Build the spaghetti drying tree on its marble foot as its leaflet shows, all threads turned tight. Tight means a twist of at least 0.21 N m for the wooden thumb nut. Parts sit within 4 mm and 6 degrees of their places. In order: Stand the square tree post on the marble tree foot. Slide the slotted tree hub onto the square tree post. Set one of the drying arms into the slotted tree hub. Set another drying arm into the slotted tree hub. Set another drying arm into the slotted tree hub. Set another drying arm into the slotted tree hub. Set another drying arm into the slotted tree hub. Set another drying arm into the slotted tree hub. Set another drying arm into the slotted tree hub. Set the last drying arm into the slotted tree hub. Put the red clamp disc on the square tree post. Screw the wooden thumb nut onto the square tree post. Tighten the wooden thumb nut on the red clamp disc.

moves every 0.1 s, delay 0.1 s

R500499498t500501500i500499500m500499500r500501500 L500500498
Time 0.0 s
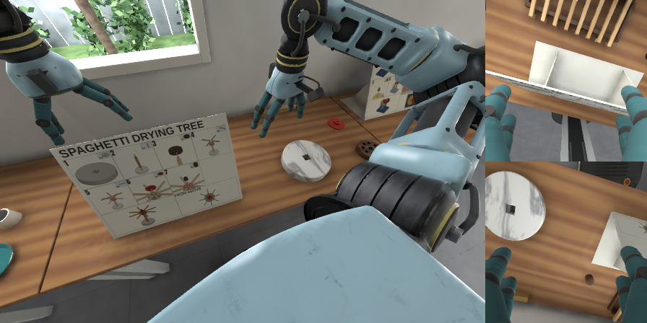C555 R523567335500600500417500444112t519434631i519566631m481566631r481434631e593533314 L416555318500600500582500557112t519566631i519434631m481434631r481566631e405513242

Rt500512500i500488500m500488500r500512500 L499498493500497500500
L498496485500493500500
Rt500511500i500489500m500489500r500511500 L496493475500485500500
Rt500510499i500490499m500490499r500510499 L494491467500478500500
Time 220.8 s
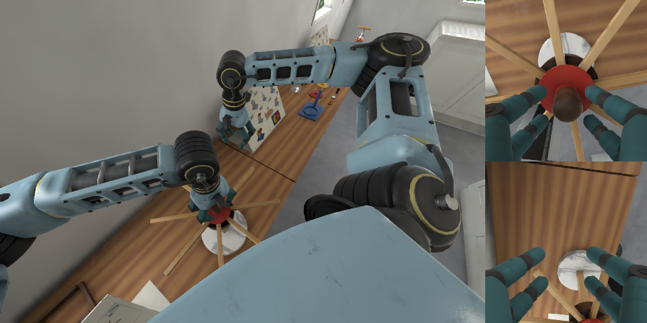C555 R493595344500600500589501454042t518471631i519529631m481529631r481471631e568533330 L480604288500600500558500582039t519527631i519472631m481472631r481528631e411552257

L505500500500431500500
L506500502500431500500
L506499504500432500500
L504499506500432500500
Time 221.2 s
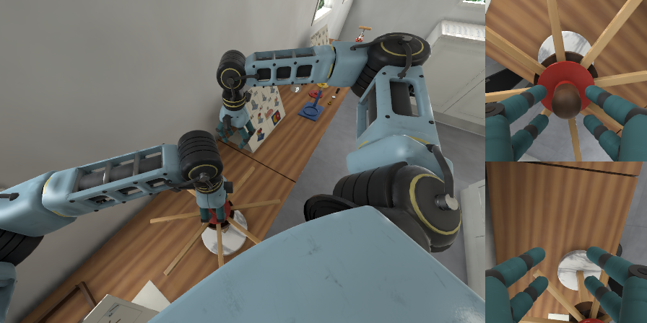C555 R493595344500600500589501454042t518471631i519529631m481529631r481471631e568533330 L482604289500600500480500598039t519527631i519472631m481472631r481528631e413553258

L501499508500432500500
L497500508500432500500
L495500506500436500500
L495500503500454500500
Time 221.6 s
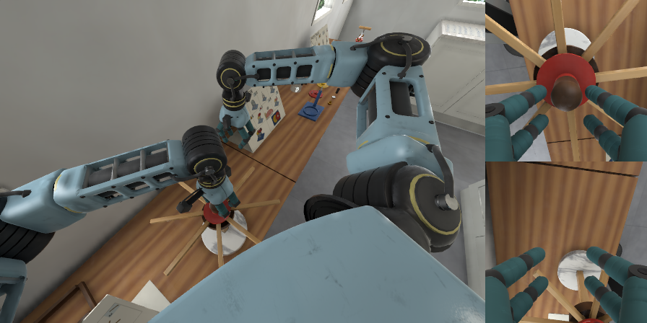C555 R493595344500600500589501454042t518471631i519529631m481529631r481471631e568533330 L482604292500600500415500553039t519527631i519472631m481472631r481528631e414555259

hold
hold
hold
hold
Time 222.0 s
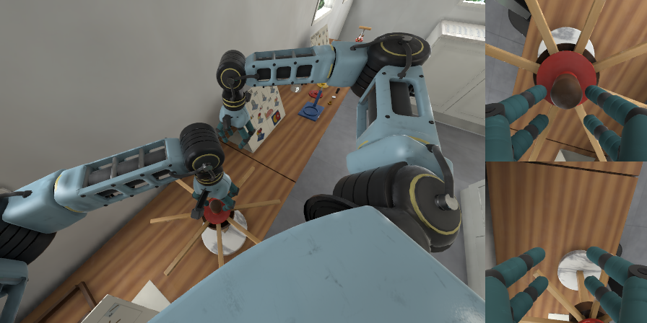C555 R493595344500600500589501454042t518471631i519529631m481529631r481471631e568533330 L481604293500600500403500525039t519527631i519472631m481472631r481528631e414555259

hold
hold
L499500499
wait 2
L500500498
hold
L500500498
hold
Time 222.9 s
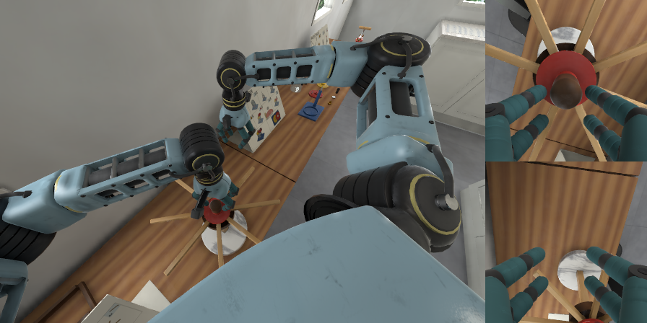C555 R493595344500600500589501454042t518471631i519529631m481529631r481471631e568533330 L481604293500600500403500525039t519527631i519472631m481472631r481528631e414555258

Lt500495500i500504500m500505500r500495500
hold
Lt500495500i500504500m500505500r500495500
Lt500495500i500504500m500505500r500495500
Lt500495500i500504500m500505500r500495500
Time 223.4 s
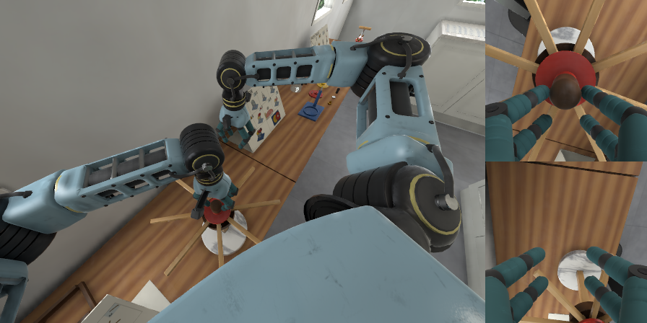C555 R493595344500600500589501454042t518471631i519529631m481529631r481471631e568533330 L481604293500600500403500525030t519522631i519476631m481477631r481523631e414555258

Lt500501500i500499500m500505500r500495500
Lt500501500m500505500r500495500
Lm500505500r500495500
Lm500505500r500495500
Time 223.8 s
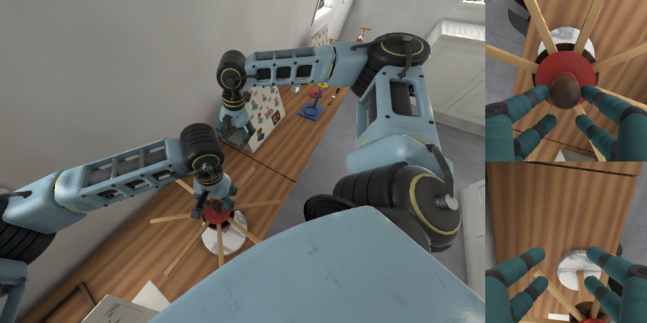C555 R493595344500600500589501454042t518471631i519529631m481529631r481471631e568533330 L481604293500600500403500525032t519522631i519475631m481483631r481517631e414555258

Lm500505500r500495500
Lm500505500r500495500
Lm500505500r500495500
Lm500505500r500495500
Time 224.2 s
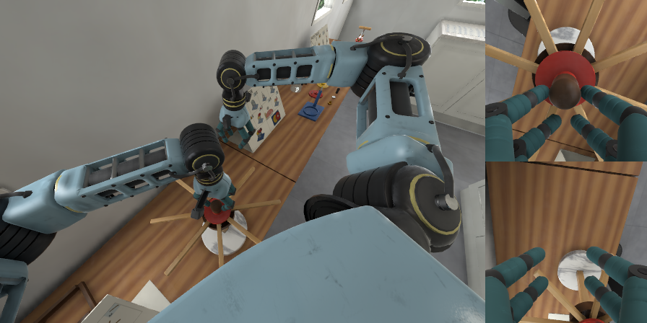C555 R493595344500600500589501454042t518471631i519529631m481529631r481471631e568533330 L481604293500600500403500525032t519522631i519475631m481488631r481512631e414555258

Lm500505500r500495500
Lm500505500r500495500
Lt500499500m500503500r500497500
Lt500486496i500519494m500517491r500483491
Lt500474489i500537483m500532477r500468477
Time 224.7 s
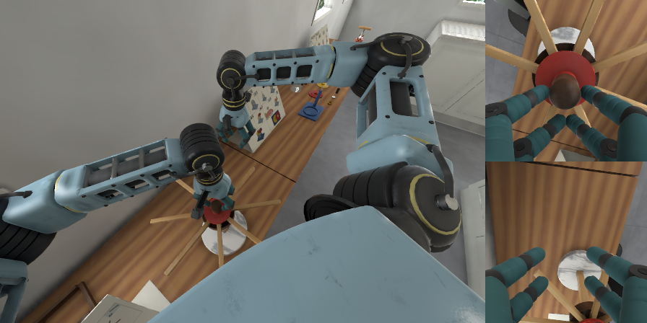C555 R493595344500600500589501454042t518471631i519529631m481529631r481471631e568533330 L481604293500600500403500525031t519522631i519475631m481493631r481507631e414555258

Lt500468482i500546471m500540463r500459463
Lm500539465r500461465
Li500546471m500539465r500461465
L500500498501500500500t500470484i500546470
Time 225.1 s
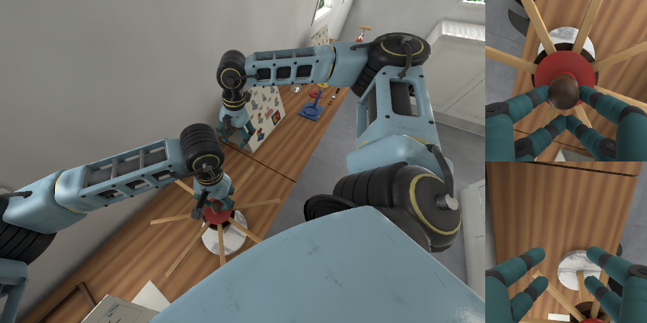C555 R493595344500600500589501454042t518471631i519529631m481529631r481471631e568533330 L481604293500600500403500525025t519518630i519477630m481496630r481505630e413555258

L501500498501513500500
L504500496501534500500
L507500494500553500500
L508500492500563501500
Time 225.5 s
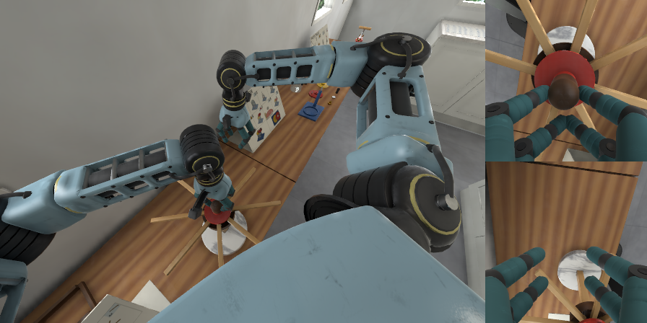C555 R493595344500600500589501454042t518471631i519529631m481529631r481471631e568533330 L482604293500600500411500546025t519518630i519477630m481496630r481505630e414555259

L507500491501566501500
L505500489501567500500
L503500488500567500500
L501500487500567500500
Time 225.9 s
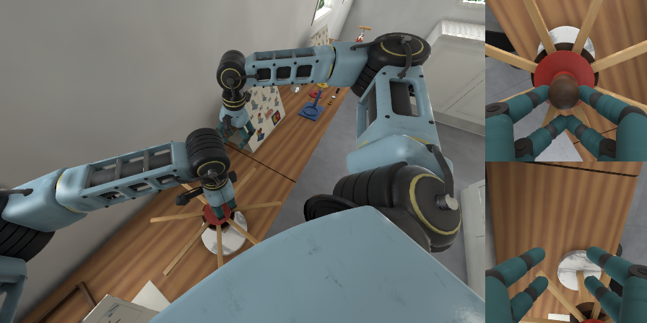C555 R493595344500600500589501454042t518471631i519529631m481529631r481471631e568533330 L485604290500600500470500595025t519518630i519477630m481496630r481505630e414553259

L499500488501567500500
L497500488501567500500
L494500489501567500500
L493500490500567501500
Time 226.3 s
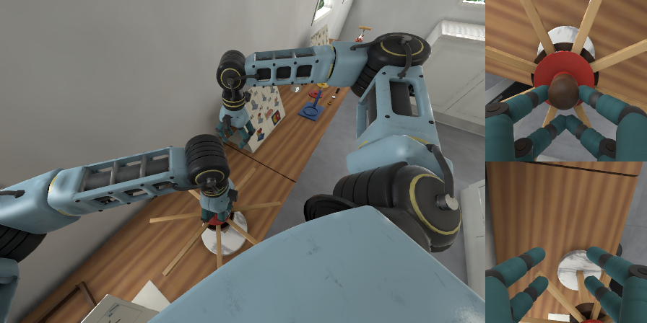C555 R493595344500600500589501454042t518471631i519529631m481529631r481471631e568533330 L484604286500600501547499588025t519518630i519477630m481496630r481505630e412551258

L491500492500567501500
L490500494500568500500e490499494
L490500495500562500500e491502494
L492500497500550500500e492501495
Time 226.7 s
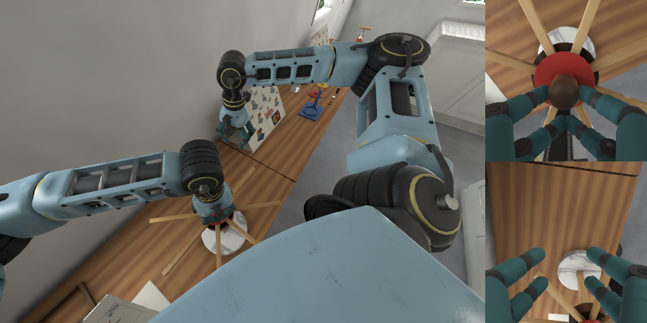C555 R493595344499600500589501454042t518471631i519529631m481529631r481471631e568533330 L481604284500600500596500527025t519518630i519477630m481496630r481505630e409550257

L493500498500540500500
L494500499500535500500
L494500500500533500500
L495500500500533500500
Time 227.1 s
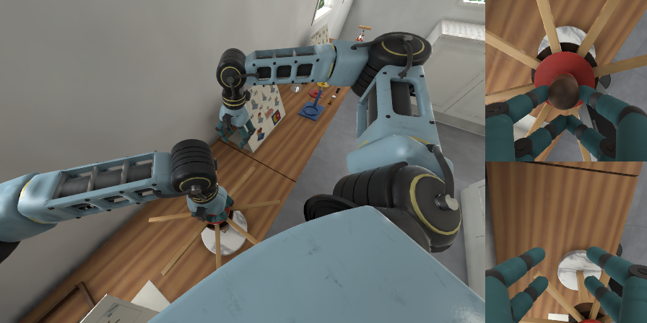C555 R493594344499600500589501454042t518471631i519529631m481529631r481471631e568532330 L479604284500600500598500478025t519518630i519477630m481496630r481505630e408549256

L495500501500533500500
L495500501500533500500
L495500502500533500500
L495500502500533500500
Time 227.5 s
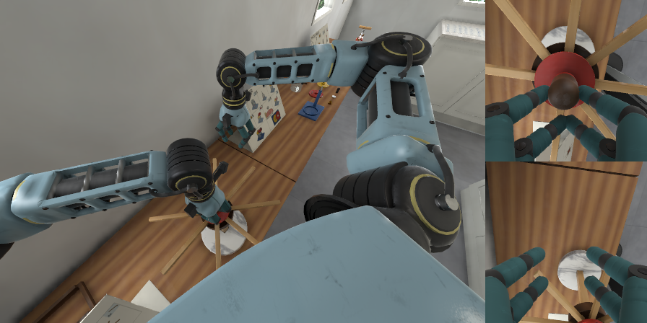C555 R493594344500600500589501454042t518471631i519529631m481529631r481471631e568532330 L477604285500600501582501442025t519518630i519477630m481496630r481505630e407548255

L496500503500533500500
L496500503500533500500
L497500503500533500500
L497500503500533500500
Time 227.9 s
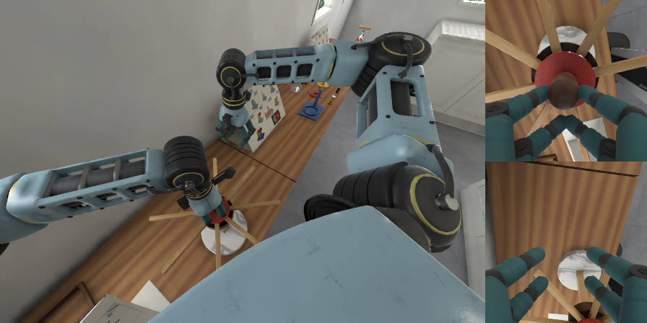C555 R493594344500600500589501454042t518471631i519529631m481529631r481471631e568532330 L476604286500600501553501415025t519518630i519477630m481496630r481505630e406548255

L498500503500529500500
L498500502500522500500
L499500501500516500500
L500500498500495500500
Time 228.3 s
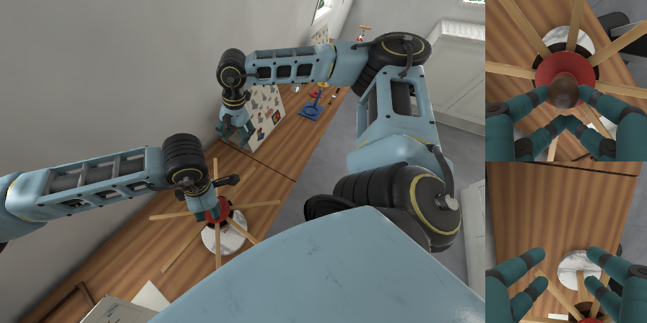C555 R493594344500600500589501454042t518471631i519529631m481529631r481471631e568532330 L475604288500600501525501403024t520518630i519477630m481496630r481505630e406548254

hold
hold
Lt499471485i501546469
hold
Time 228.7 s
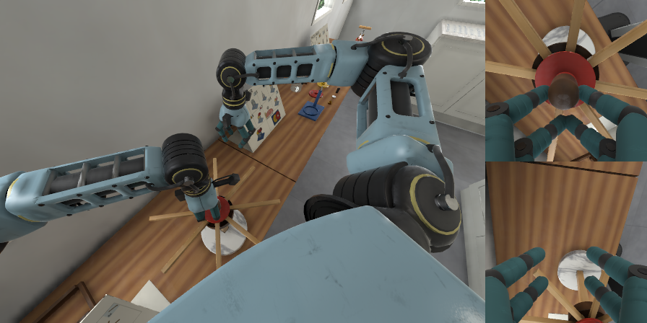C555 R493594344500600500589501454042t518471631i519529631m481529631r481471631e568532330 L475604287500600501531501405025t519518630i519477630m481496630r481505630e406548254

L499500498500502500500
L499500498499507500500
L499500499499512500500
L499500500499515500500
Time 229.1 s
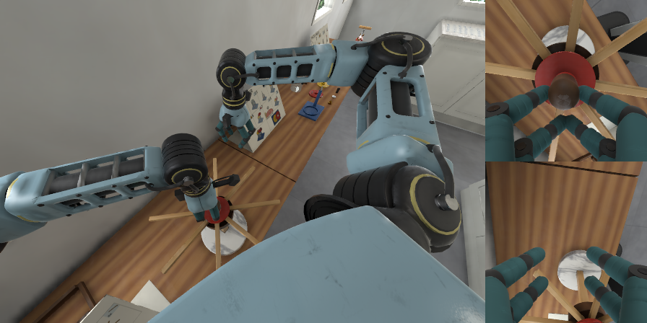C555 R493594344500600500589501454042t518471631i519529631m481529631r481471631e568532330 L475604287500600500525500403024t519518630i519477630m481496630r481505630e406548254

L499500501500516500500
L500500501500516500500
L500500500500514500500
hold
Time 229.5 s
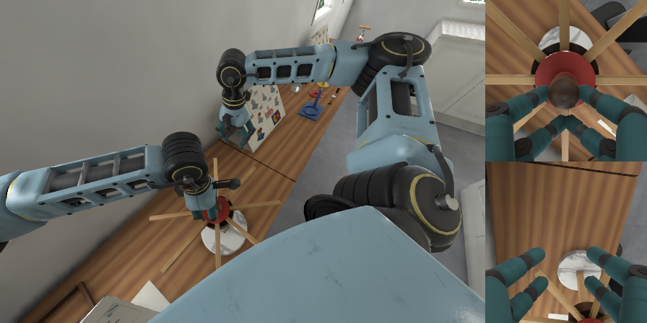C555 R493594344500600500589501454042t518471631i519529631m481529631r481471631e568532330 L475604288500600500508500400024t520518630i519477630m481496630r481505630e407548255

L499500499500505500500i501546469
Li501546469
Li501546469
Li502546469
L500500498500500500500i502546469
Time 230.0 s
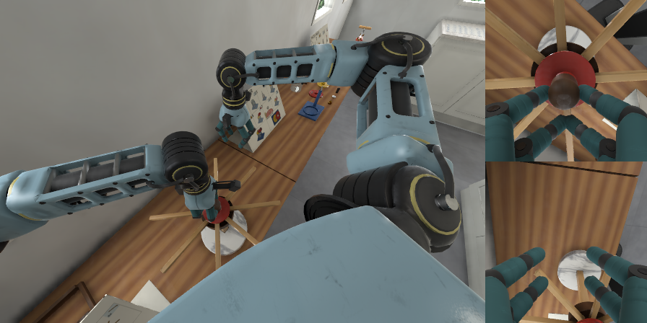C555 R493594344500600500589501454042t518471631i519529631m481529631r481471631e568532330 L475604288500600500505500400024t520518630i519477630m481496630r481505630e406547255

L500500498500496500500i502546469
L500500497500493500500i502546469
L499500497499491500500i502546469
L499500497499490500500i502546469
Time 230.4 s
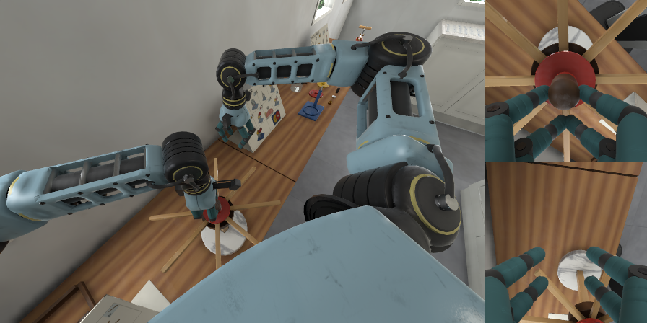C555 R493594344500600500589501454042t518471631i519529631m481529631r481471631e568532330 L475604288500600500512500401024t519518630i519477630m481496630r481505630e406548255

L499500497500490500500i502546469
L500500497500491500500i502546469
L500500497i502546469
Li502546469
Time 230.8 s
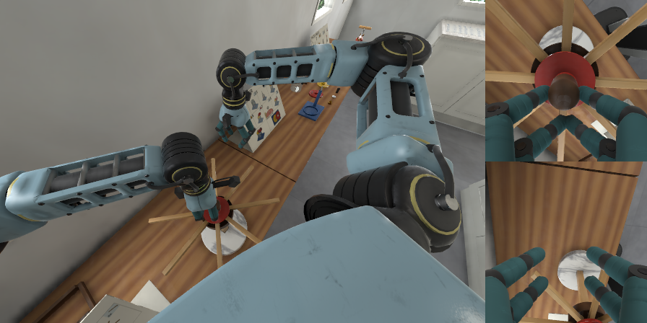C555 R493594344500600500589501454042t518471631i519529631m481529631r481471631e568532330 L475604288500600500523500403025t518518630i519477630m481496630r481505630e406548254

Li502546469
Li502546469
Li502546469
Lt500483493i501529487m500525484r500475484
Lt500498500i500503500m500503499r500497499
Lt500502500i500498500m500498500r500502500
Lt500504500i500496500m500496500r500504500
Lt500509500i500491500m500487500r500513500
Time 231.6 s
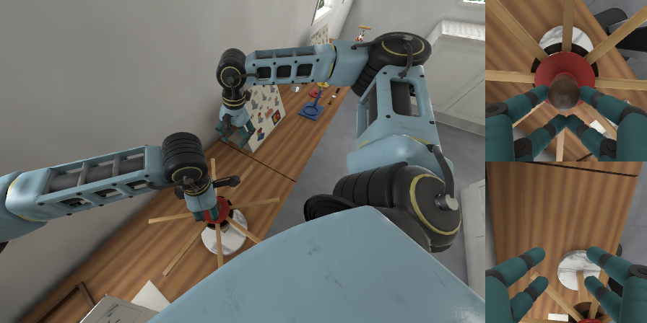C555 R493594344500600500589501454042t518471631i519529631m481529631r481471631e568532330 L475604287500600500523500403030t518521630i519474631m481493630r481508631e406548254

Lt500524500i500477499m500470500r500530500
Lt500523500i500478500m500467500r500533500
Lt500514500i500487500m500474500
Li500498500r500514500
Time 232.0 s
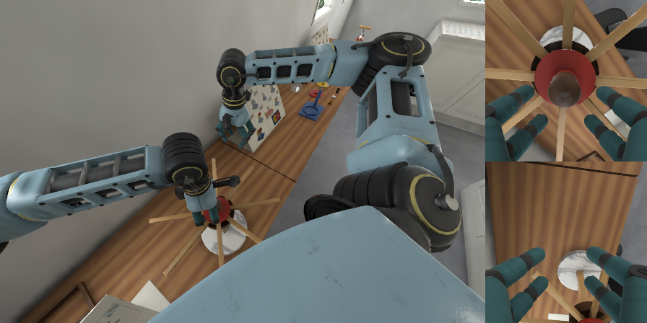C555 R493594344500600500589501454042t518471631i519529631m481529631r481471631e568532330 L475604287500600500523500403073t518543631i519455631m481463631r481537631e406548254

Lr500506500
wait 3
L500499498
L500495498
L500487498
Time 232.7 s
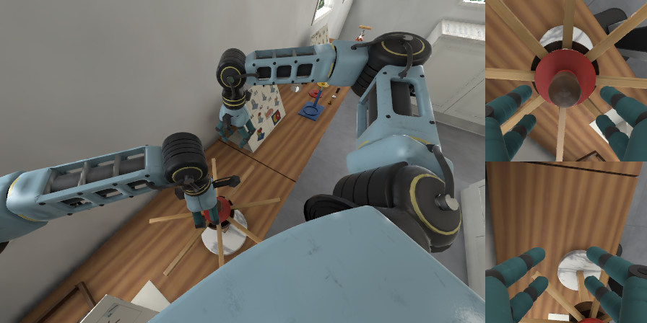C555 R493594344500600500589501454042t518471631i519529631m481529631r481471631e568532330 L475604287500600500523500403071t518543631i519456631m481458631r481543631e406548254

L501477497
L503468494
L506463490
L509463484
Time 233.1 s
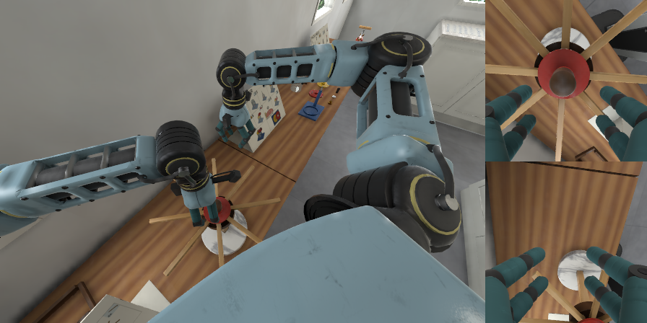C555 R493594344500600500589501454042t518471631i519529631m481529631r481471631e568532330 L476594286500600500523500403071t518543631i519456631m481457631r481543631e407543255

L511467481
L512475480
L510483483
L506491489
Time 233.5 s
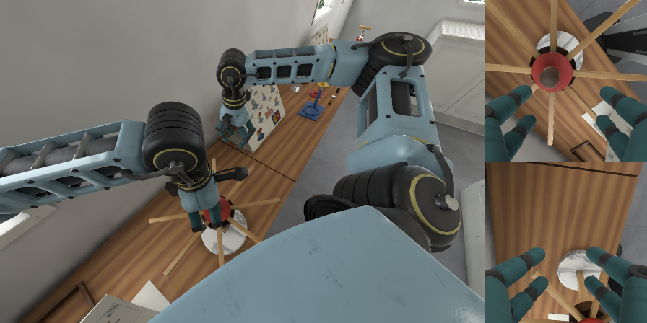C555 R493594344500600500589501454042t518471631i519529631m481529631r481471631e568532330 L480584280500600500523500403071t518543631i519456631m481457631r481543631e409539256

hold
hold
hold
hold
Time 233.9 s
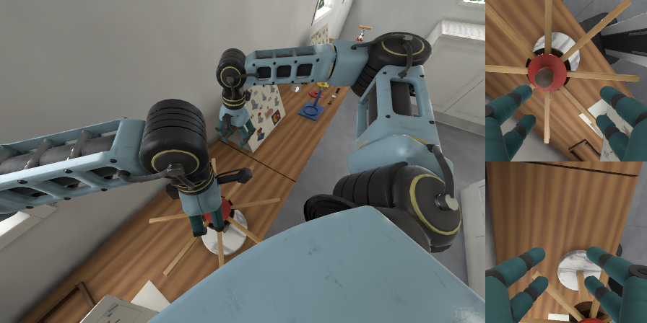C555 R493594344500600500589501454042t518471631i519529631m481529631r481471631e568532330 L481584279500600500523500403071t518543631i519456631m481457631r481543631e409538256

hold
hold
hold
hold
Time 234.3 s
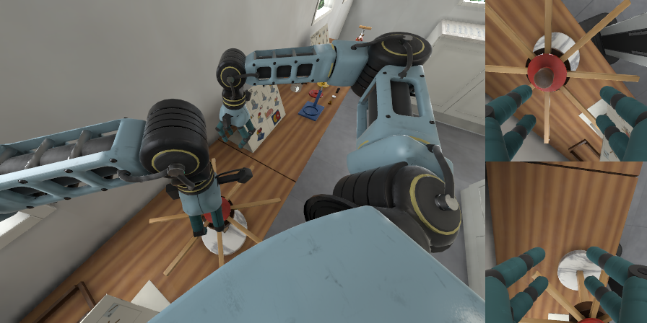C555 R493594344500600500589501454042t518471631i519529631m481529631r481471631e568532330 L481584279500600500523500403071t518543631i519456631m481457631r481543631e409538256

hold
hold
hold
hold
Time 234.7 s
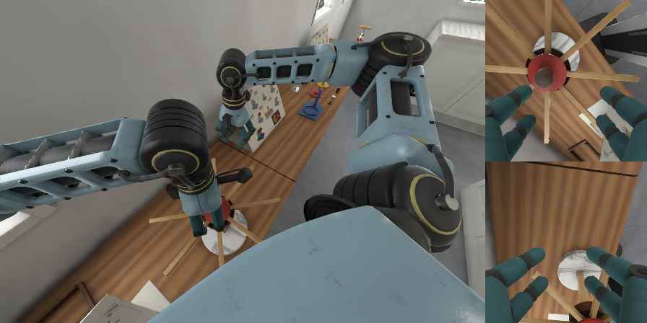C555 R493594344500600500589501454042t518471631i519529631m481529631r481471631e568532330 L481584279500600500523500403071t518543631i519456631m481457631r481543631e409538256

done
